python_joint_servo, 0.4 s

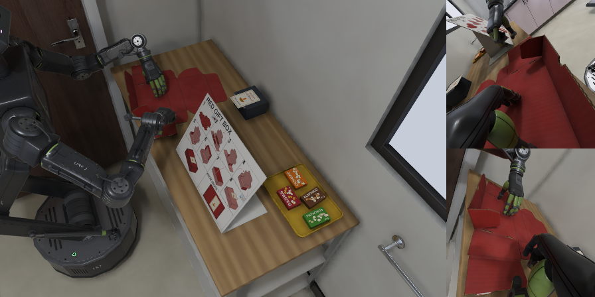R joints 56 45 -68 105 66 -46 1, 492 -82 55, 10 13 -99, 57 80 16, 25, tips 18 20 105, 16 76 108, 6 44 74, -10 40 66, -21 39 60. L joints 38 21 -13 75 63 -96 -67, 525 200 16, 1 -2 -100, -14 99 -2, 92, tips 15 5 124, 22 -102 125, 4 -100 126, -13 -103 122, -28 -101 104. Torso joints 393. Base. Camera 283 -1076 1188, 27 55 -79, 91 -41 3
right.servo_j([0.981, 0.785, -1.193, 1.834, 1.152, -0.805, 0.010])
right.gripper.move(0.025)
right.move_thumb(0.018, 0.020, 0.105)
right.move_index(0.016, 0.076, 0.108)
right.move_middle(0.006, 0.044, 0.074)
right.move_ring(-0.010, 0.040, 0.066)
right.move_little(-0.021, 0.039, 0.060)
left.servo_j([0.670, 0.370, -0.219, 1.301, 1.096, -1.677, -1.178])
left.gripper.move(0.092)
left.move_thumb(0.015, 0.005, 0.124)
left.move_index(0.022, -0.102, 0.125)
left.move_middle(0.004, -0.100, 0.126)
left.move_ring(-0.013, -0.103, 0.122)
left.move_little(-0.028, -0.101, 0.104)
torso.move(0.393)
base.move(0.000, 0.000, 0.000)

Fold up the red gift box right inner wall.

right.servo_j([0.895, 0.798, -1.214, 1.766, 1.151, -0.702, -0.083])
right.gripper.move(0.027)
right.move_thumb(0.016, 0.017, 0.107)
right.move_middle(0.006, 0.043, 0.074)
left.servo_j([0.663, 0.365, -0.236, 1.280, 1.082, -1.674, -1.188])
left.gripper.move(0.095)
left.move_thumb(0.017, 0.005, 0.124)
left.move_index(0.022, -0.103, 0.126)
left.move_middle(0.005, -0.107, 0.126)
